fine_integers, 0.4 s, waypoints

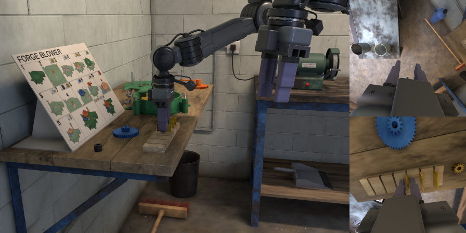R 360 -175 887, 0 0 -100, -49 -87 0, 17. L 260 243 1072, 12 1 -99, 9 -100 0, 39. Base. Camera 631 791 1217, -29 -91 -29, -95 30 0
36029,-17540,88704,-30366,7946,-15,1674,26041,24251,107189,-31260,-1356,-1915,3909,0,0,0

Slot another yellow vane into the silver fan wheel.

36014,-17545,88714,-30368,7945,-13,0,26025,24232,107171,-31262,-1358,-1914,3909,-8,-5,2
